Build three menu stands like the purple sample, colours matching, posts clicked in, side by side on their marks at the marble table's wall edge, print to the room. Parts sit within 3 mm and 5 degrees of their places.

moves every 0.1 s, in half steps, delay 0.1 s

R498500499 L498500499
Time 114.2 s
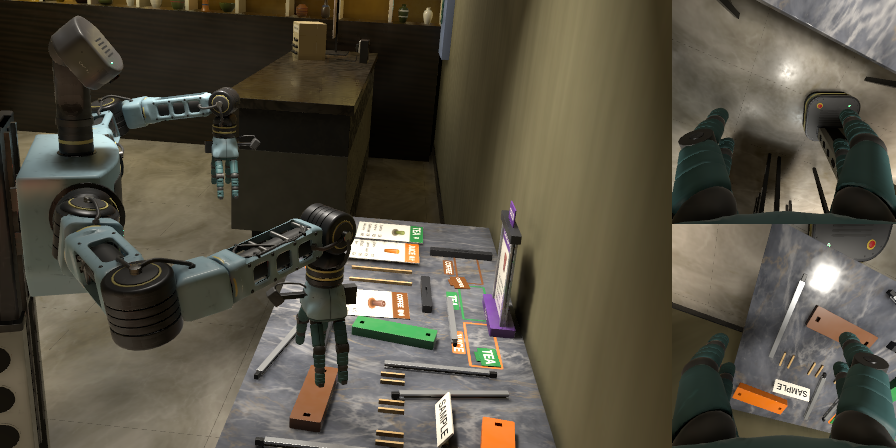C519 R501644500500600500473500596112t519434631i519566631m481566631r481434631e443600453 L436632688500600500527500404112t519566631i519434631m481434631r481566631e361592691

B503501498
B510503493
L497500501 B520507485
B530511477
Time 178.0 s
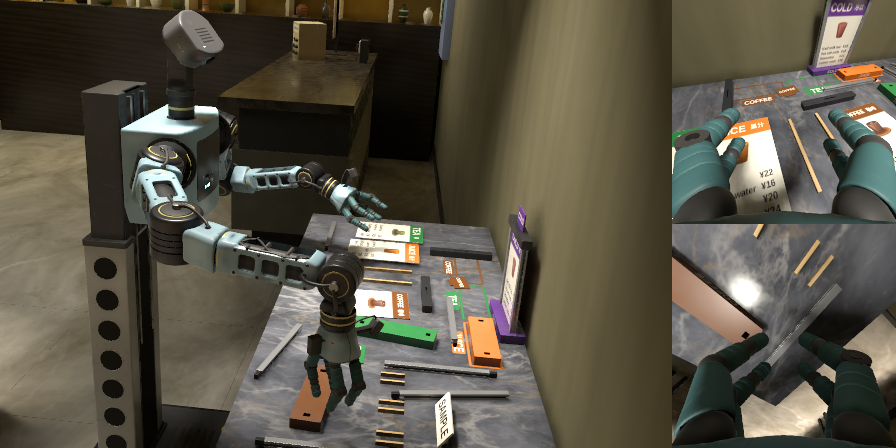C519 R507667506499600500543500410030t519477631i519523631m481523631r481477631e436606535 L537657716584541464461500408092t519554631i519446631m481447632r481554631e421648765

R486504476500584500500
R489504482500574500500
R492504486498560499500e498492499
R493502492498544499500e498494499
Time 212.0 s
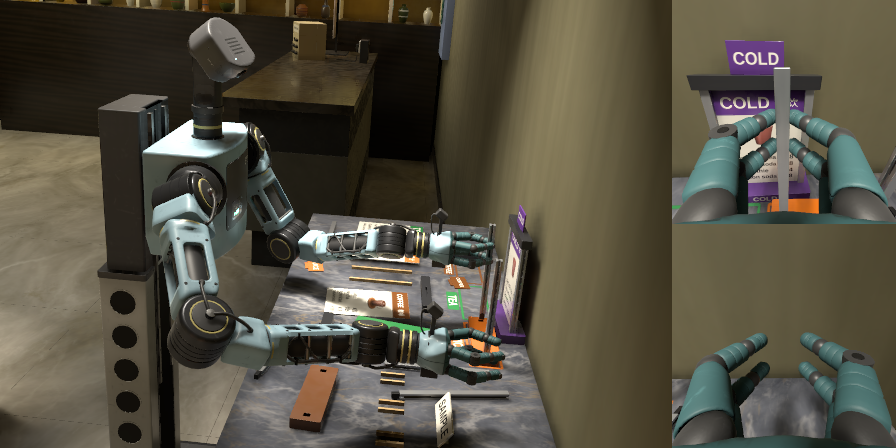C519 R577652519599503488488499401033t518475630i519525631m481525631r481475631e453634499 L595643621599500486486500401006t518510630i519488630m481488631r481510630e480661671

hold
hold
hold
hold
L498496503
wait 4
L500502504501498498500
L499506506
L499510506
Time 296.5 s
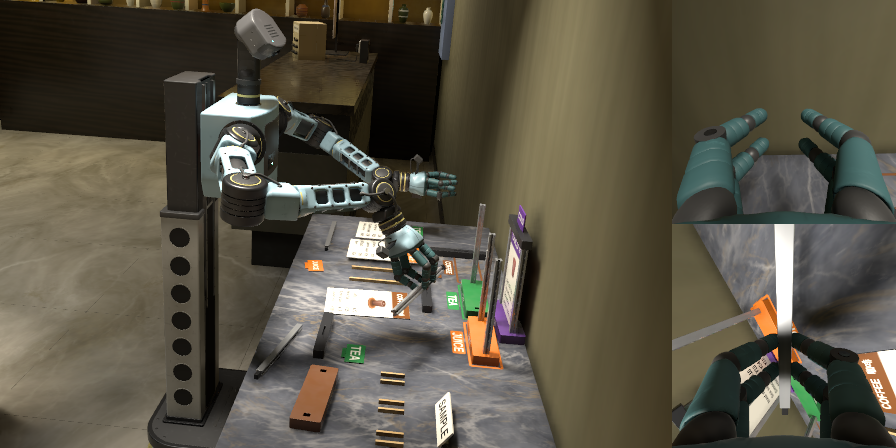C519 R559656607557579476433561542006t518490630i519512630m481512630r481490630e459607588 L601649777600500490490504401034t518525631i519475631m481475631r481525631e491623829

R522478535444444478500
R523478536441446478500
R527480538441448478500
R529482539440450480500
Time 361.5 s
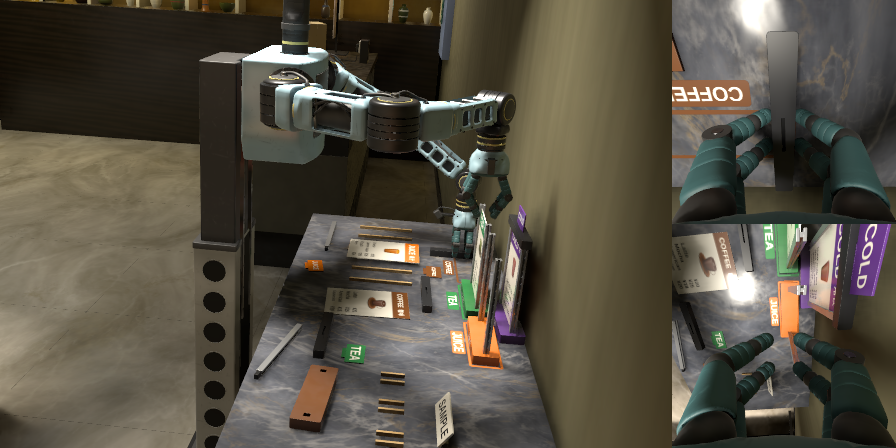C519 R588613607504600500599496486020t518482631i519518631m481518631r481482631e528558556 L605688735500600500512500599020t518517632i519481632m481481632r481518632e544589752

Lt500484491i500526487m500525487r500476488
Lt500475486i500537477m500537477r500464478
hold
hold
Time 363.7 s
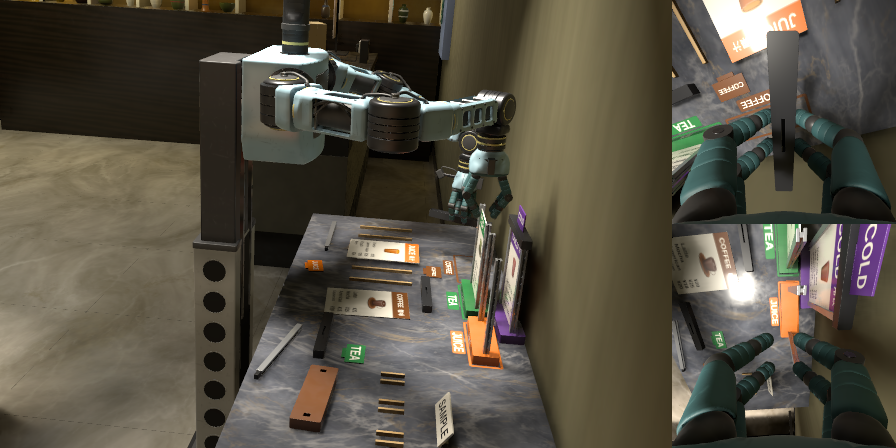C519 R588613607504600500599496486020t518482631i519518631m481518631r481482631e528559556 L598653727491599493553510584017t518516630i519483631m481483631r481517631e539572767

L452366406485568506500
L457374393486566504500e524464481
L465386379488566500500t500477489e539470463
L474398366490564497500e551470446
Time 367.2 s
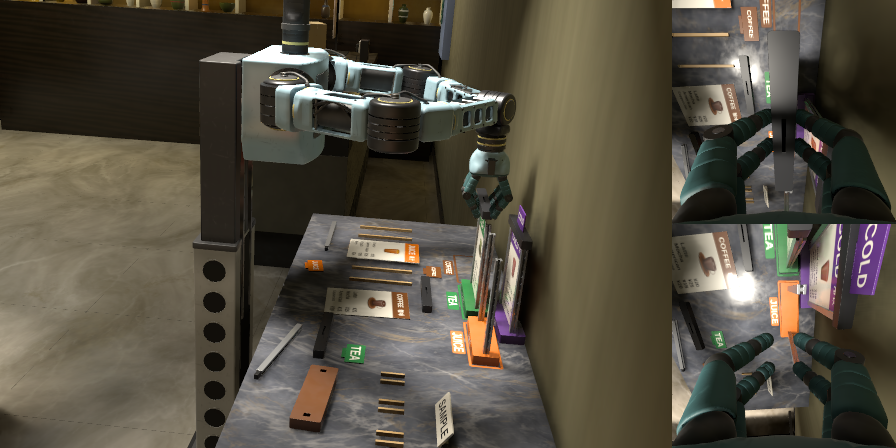C519 R588613607504600500599496486020t518482631i519518631m481518631r481482631e528559556 L600624658500600500599500488017t518516630i519483631m481483631r481517631e559565723

hold
hold
hold
hold
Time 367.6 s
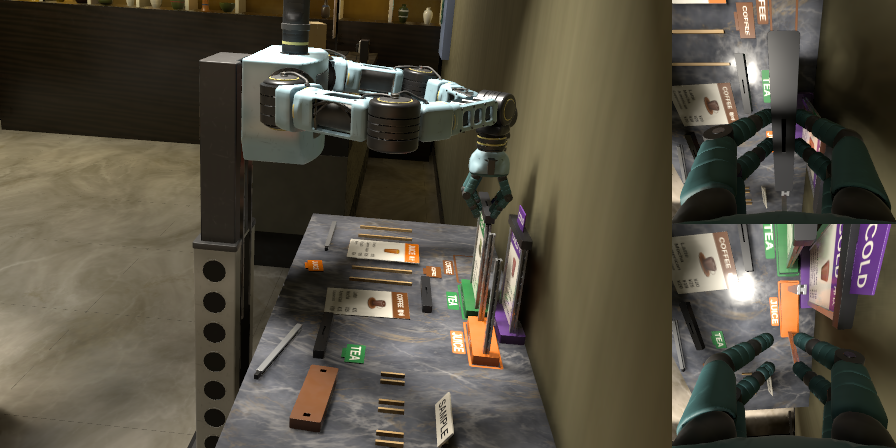C519 R588613607504600500599496486020t518482631i519518631m481518631r481482631e528559556 L601626658500600500599500488017t518516630i519483631m481483631r481517631e559566723

hold
L497500501
L497504501
L499506502
L499510502
L499510502
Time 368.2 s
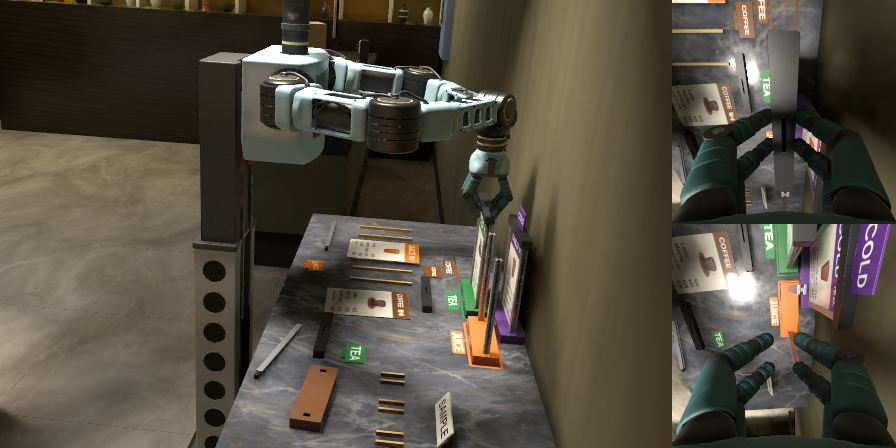C519 R587613607504600500599496486020t518482631i519518631m481518631r481482631e528559556 L601627658500600500599500488017t518516630i519483631m481483631r481517631e559566723

L497512501
L497512501
L497512501
L497510501
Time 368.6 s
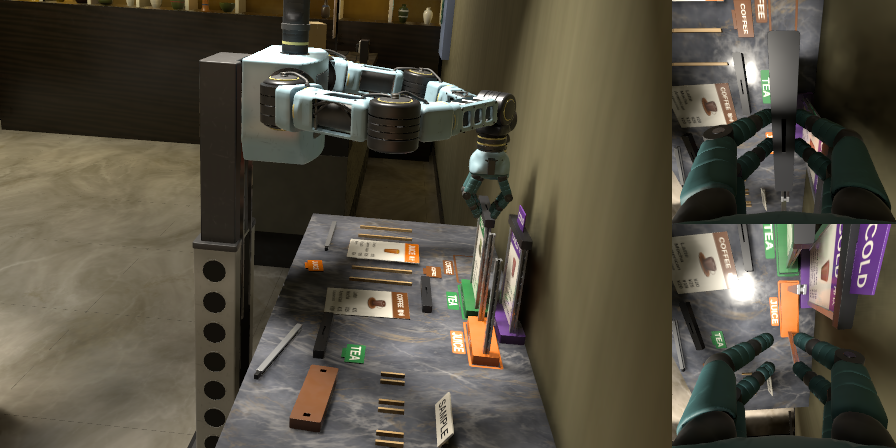C519 R588613607504600500599496486020t518482631i519518631m481518631r481482631e528559556 L601629658500600500599500488017t518516630i519483631m481483631r481517631e559567722

L497510501t500478490r500465478
hold
hold
L497498501
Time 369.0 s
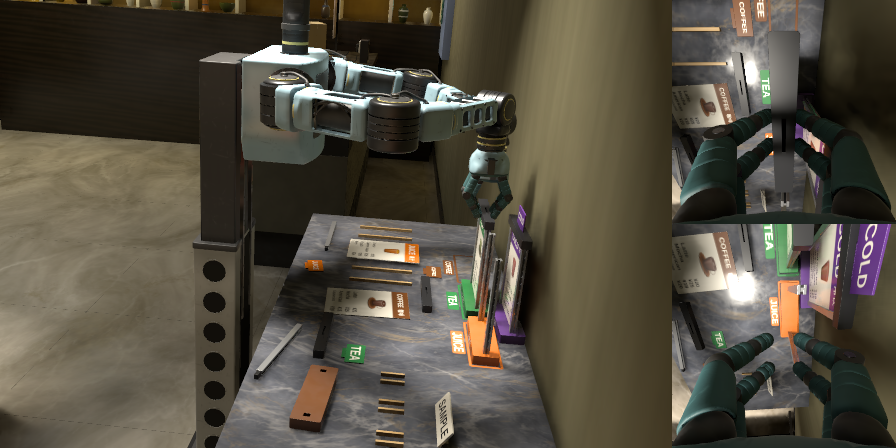C519 R587613607504600500599496486020t518482631i519518631m481518631r481482631e528559556 L601630658500600500599500488017t518516630i519483631m481483631r481517631e559568722

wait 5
Lt500483493i500528484m500528484r500472485
L497500501502500501500t500494498i500510496m500510496r500490496
Lt500501500i500499500m500499500r500501500
Lt500503500i500497500m500497500r500503500
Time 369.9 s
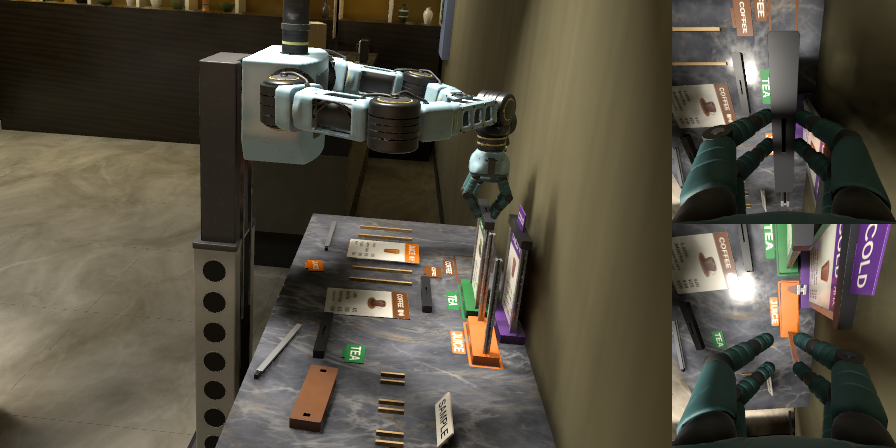C519 R587613607504600500599496486020t518482631i519518631m481518631r481482631e528559556 L601630658500600500599500488020t518518631i519482631m481482631r481518631e559568722

Lt500505500i500496500m500495500r500505500
Lt500509500i500492500m500491500r500509500
hold
Lt500505500m500495500r500505500
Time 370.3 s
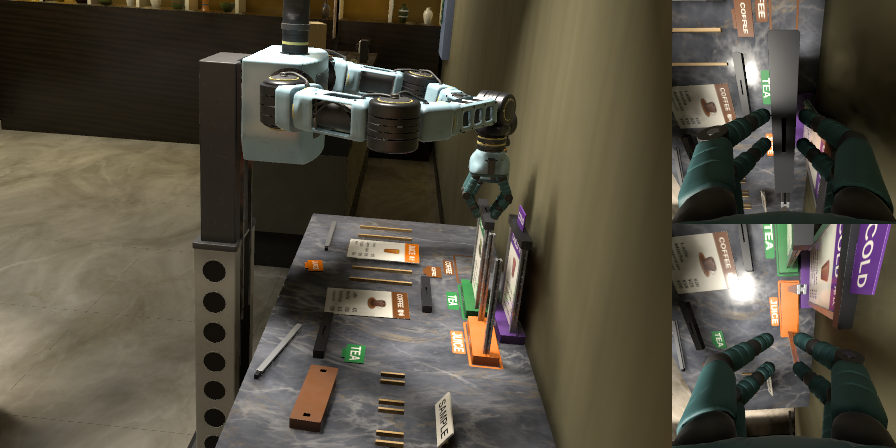C519 R588613607504600500599496486020t518482631i519518631m481518631r481482631e528559556 L601630658500600501599500488035t518526631i519475631m481475631r481526631e559568722

L496496503t500501500
L498488503
L499480502
L499470502
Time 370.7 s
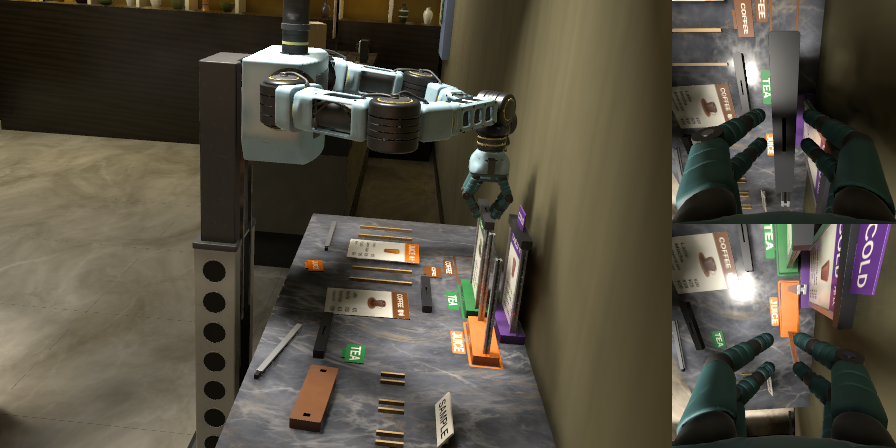C519 R587613607504600500599496486020t518482631i519518631m481518631r481482631e528559556 L601629658500600501599500488038t518527631i519473631m481473631r481527631e559567722

L497462501
L497458501
L496458503
L498470503
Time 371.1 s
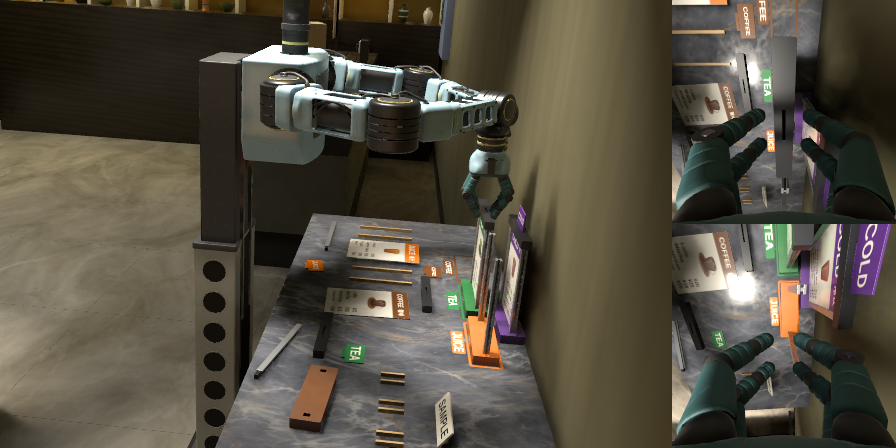C519 R587613607504600500599496486020t518482631i519518631m481518631r481482631e528559556 L601623658500600501599500488038t518527631i519473631m481473631r481527631e559565722

L499482502
hold
hold
hold
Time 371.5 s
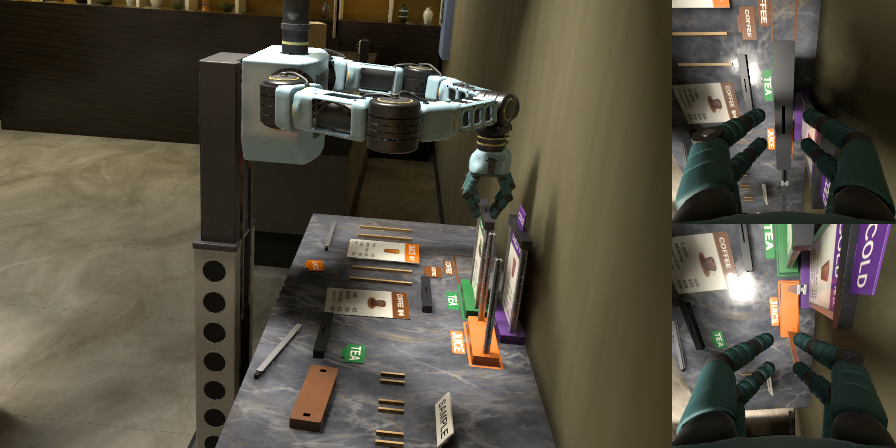C519 R588613607504600500599496486020t518482631i519518631m481518631r481482631e528559556 L601621658500600501599500488038t518527631i519473631m481473631r481527631e560564722

L497468501
L497436501
L497414501
L497412501502500501500
L497436501
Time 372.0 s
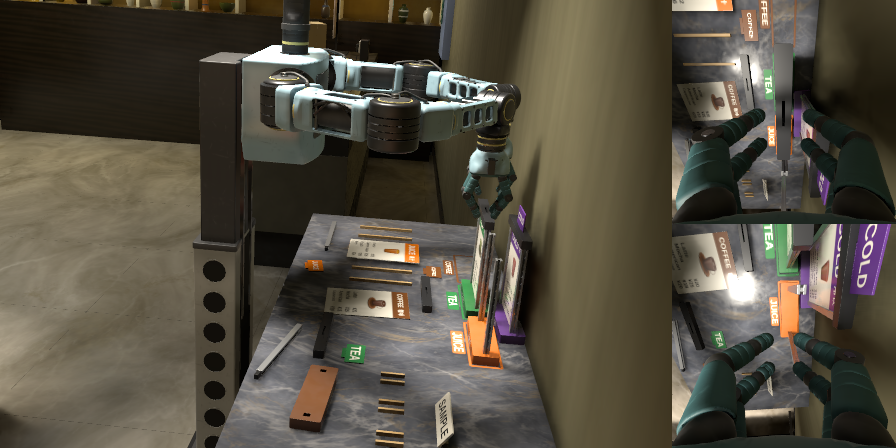C519 R588613607504600500599496486020t518482631i519518631m481518631r481482631e528559556 L601612658500600501599500488038t518527631i519473631m481473631r481527631e560560722

hold
hold
hold
hold
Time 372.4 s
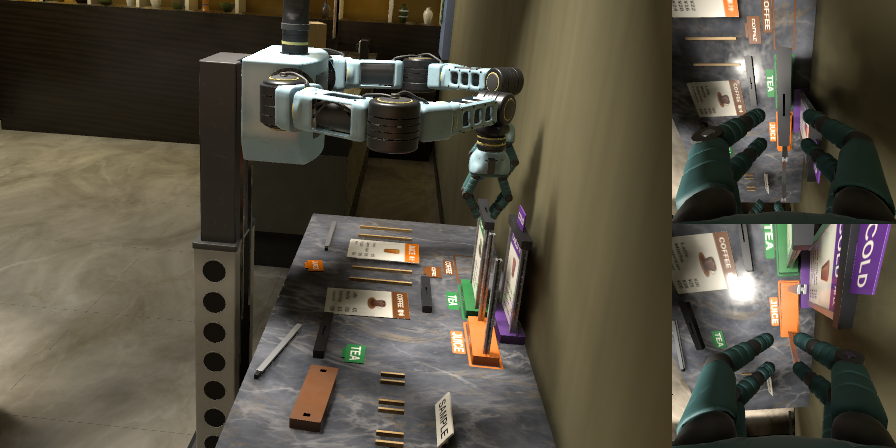C519 R588613607504600500599496486020t518482631i519518631m481518631r481482631e528559556 L601606658499600501599501488038t518527631i519473631m481473631r481527631e560558721

hold
B493500500
B482500500
L494496503 B468500500
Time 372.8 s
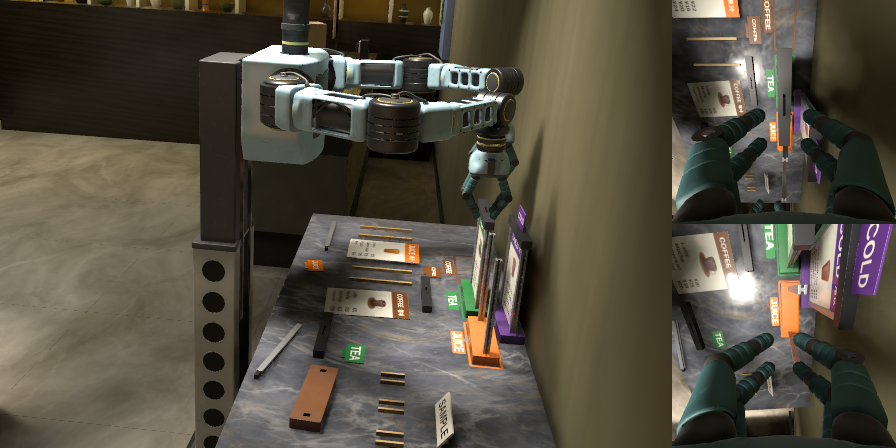C519 R586614607503600500599497486020t518482631i519518631m481518631r481482631e525558556 L599607658499600502599501488038t518527631i519473631m481473631r481527631e557558722

B456499500
B446499500
B439499501
B435500501
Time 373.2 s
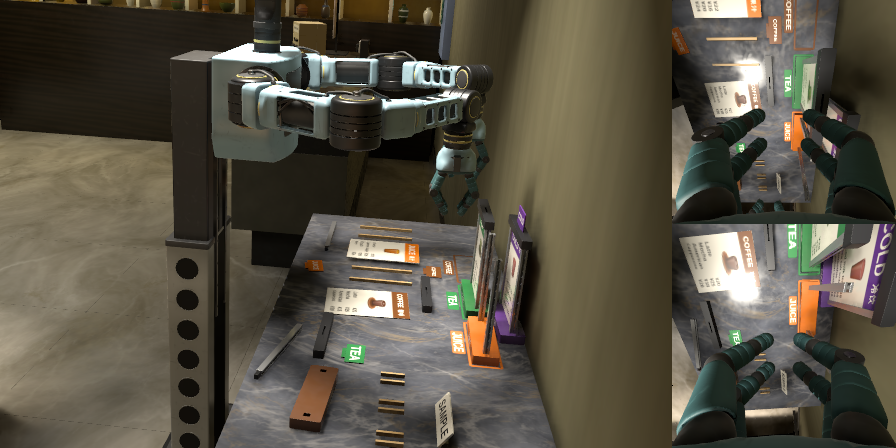C519 R563613610504600500599496486020t518482631i519518631m481518631r481482631e504558558 L577606660500600502599501488038t518527631i519473631m481473631r481527631e536558724

B433500500
B434499500
B439499500
B446499501
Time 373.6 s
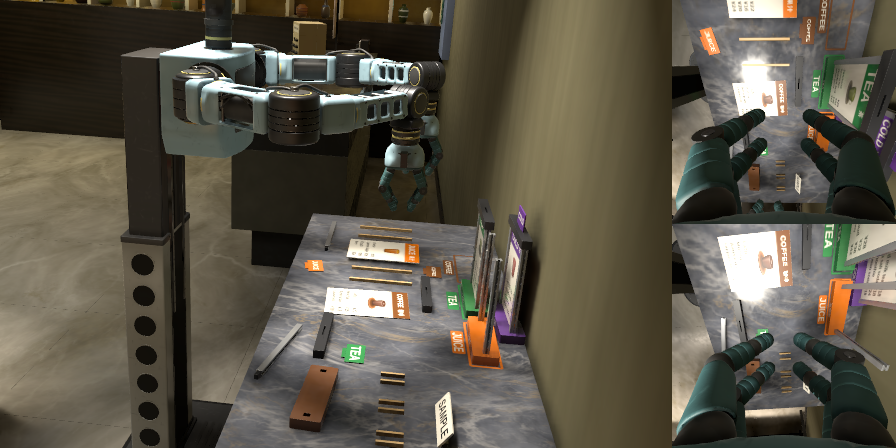C519 R537613613504600500599496486020t518482631i519518631m481518631r481482631e478559562 L550606664500600501599501488038t518527631i519473631m481473631r481527631e509558727

B455500500
B466500500
B480500500
B493499500
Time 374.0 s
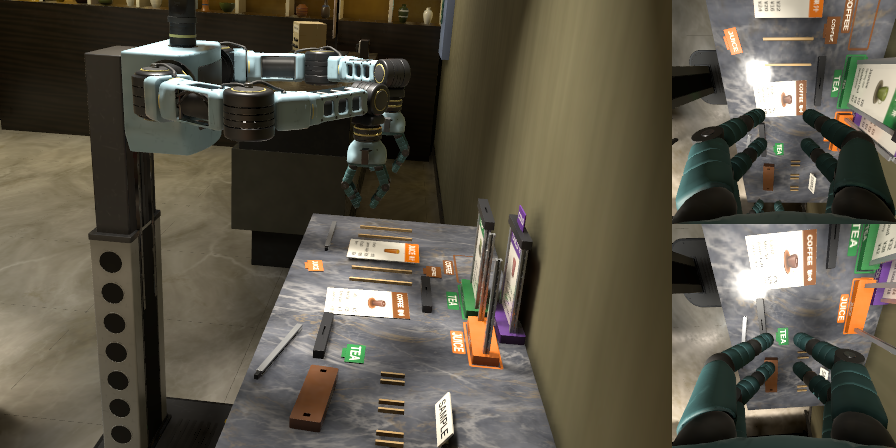C519 R522613615504600500599496486020t518482631i519518631m481518631r481482631e463559564 L535606665500600502599500488038t518527631i519473631m481473631r481527631e494558728

B500495500
B501489500
B500482500
B500474500
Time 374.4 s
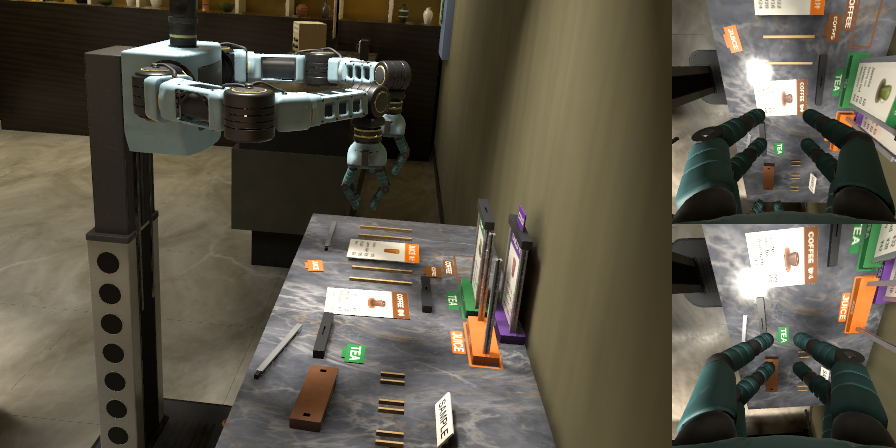C519 R523613611503600499599497486020t518482631i519518631m481518631r481482631e463559560 L537607662499600501599501488038t518527631i519473631m481473631r481527631e494558725

B500467500
B500461501
B500456500
B501450500
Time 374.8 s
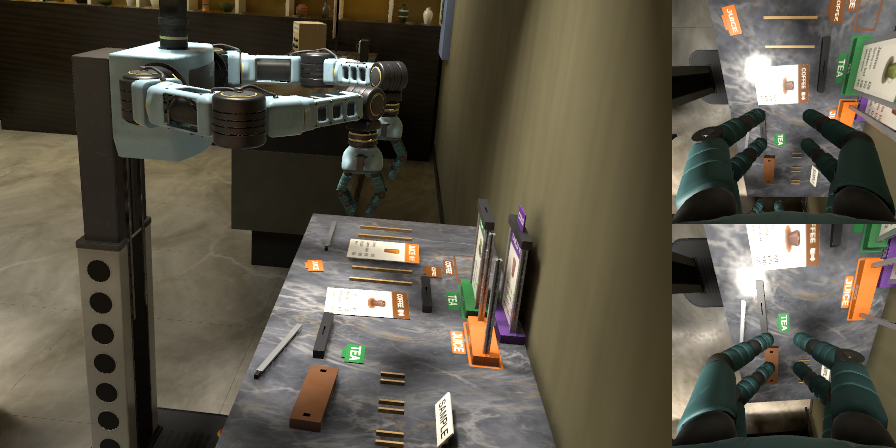C519 R520613596504600500599496486020t518482631i519518631m481518631r481482631e461559544 L533606647499600501599501488038t518527631i519473631m481473631r481527631e492558710

B501445500
B501441501
B500438501
B500436500
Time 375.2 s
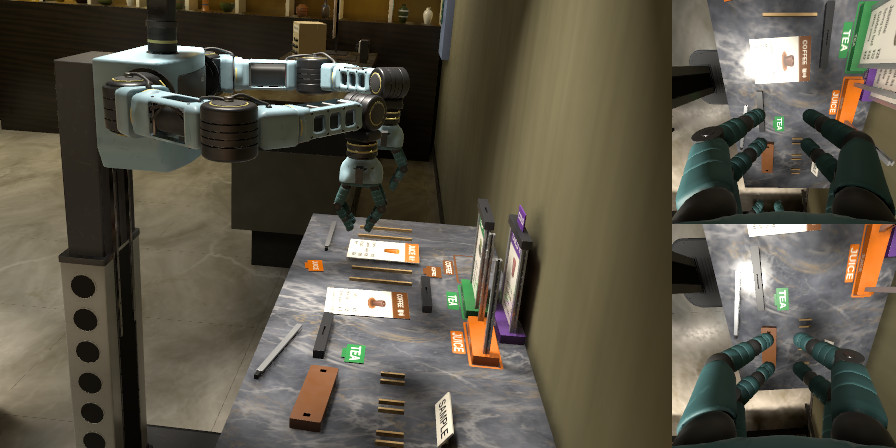C519 R518613572504600500599496486020t518482631i519518631m481518631r481482631e459559521 L531606623499600501599501488038t518527631i519473631m481473631r481527631e489558686

B500434500
B501432500
B501432501
B501433500
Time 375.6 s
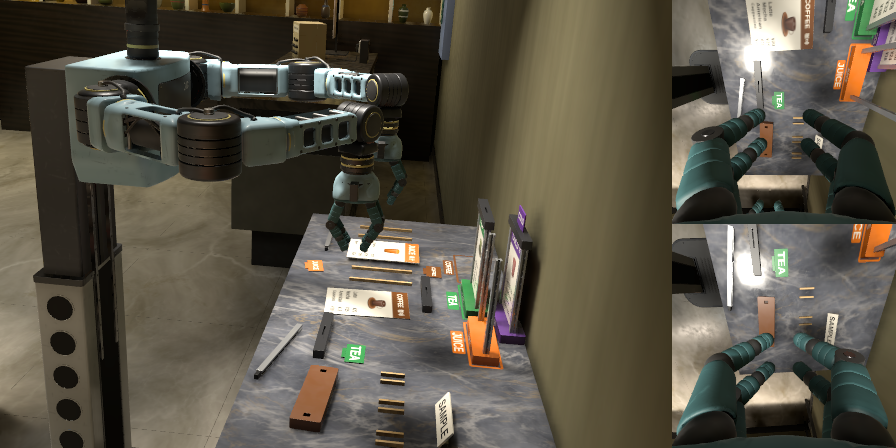C519 R515613544504600500599496486020t518482631i519518631m481518631r481482631e456559493 L528606595499600502599501488038t518527631i519473631m481473631r481527631e486558658

B501434500
B501436500
B501439501
B500443500
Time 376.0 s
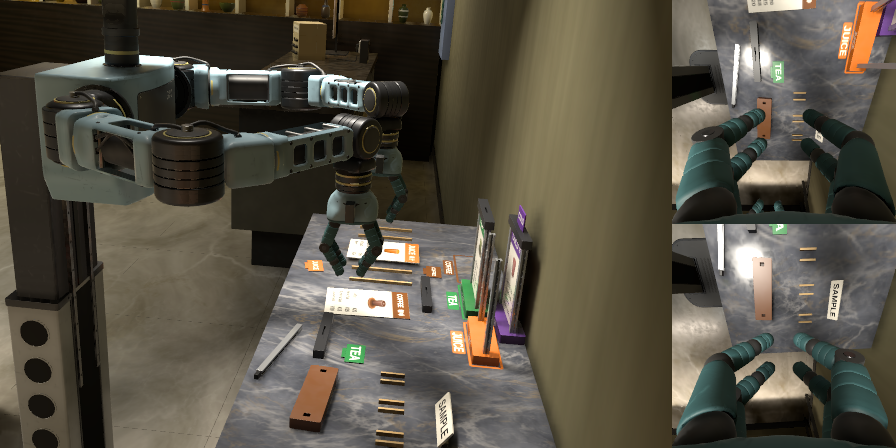C519 R512613518504600500599496486020t518482631i519518631m481518631r481482631e453559467 L525606568499600502599501488038t518527631i519473631m481473631r481527631e484558632

B500447500
B500452500
B501458501
B501464500
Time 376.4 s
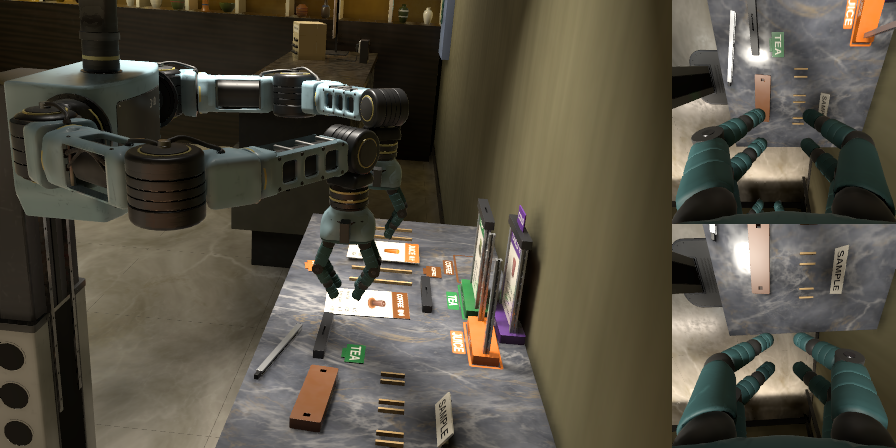C519 R510613498504600500599496487020t518482631i519518631m481518631r481482631e451559447 L523606548499600502599501488038t518527631i519473631m481473631r481527631e481558612

B501470500
B500477500
B500484500
B500492500
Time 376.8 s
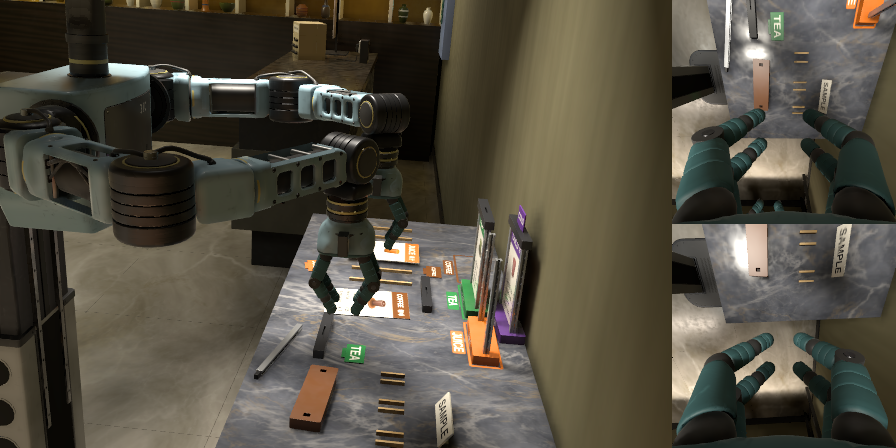C519 R509613487504600500599496486020t518482631i519518631m481518631r481482631e450559437 L522606538499600502599501488038t518527631i519473631m481473631r481527631e480558602

hold
hold
L488524505495504502500t500507500i500494500m500493500r500506500
L476552502491508504500t500516500i500484500m500484500r500516500
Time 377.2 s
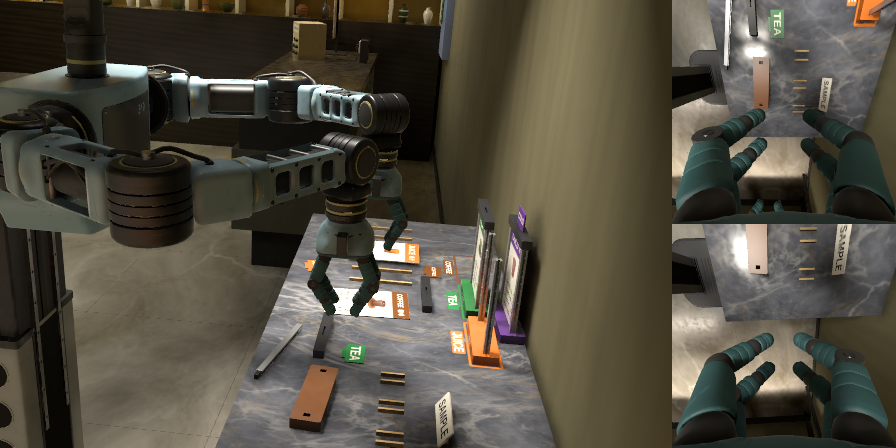C519 R509613488504600500599496487020t518482631i519518631m481518631r481482631e450558436 L522607539499600501599501488040t518528631i519472631m481472631r481528631e480558602

L461590501490512506500
L451614502489512508500
L444632505490510506500
L443638507492508502500e488568530
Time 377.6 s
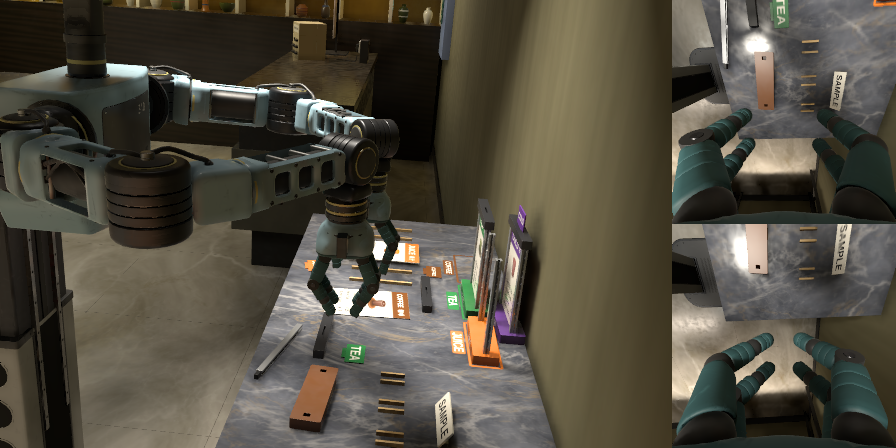C519 R509613487504600500599496487020t518482631i519518631m481518631r481482631e450559436 L516622538496600496598503482069t518543631i519458631m481458631r481542631e480567607

L443640507e486562524
L442640504e486560513
L443642503501502498500e485560503
L446638502505500496500e483562493
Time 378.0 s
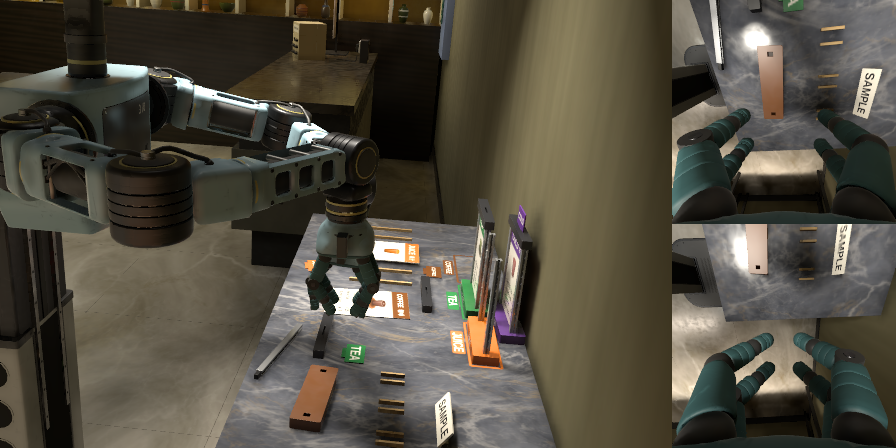C519 R509613487504600500599496487020t518482631i519518631m481518631r481482631e450559436 L508645539496600494598503480069t518543631i519457631m481457631r481543631e477577610

L454624504506500494500e486552488
L464602503506498494500
L473572503506498494500
L481550501505498496500
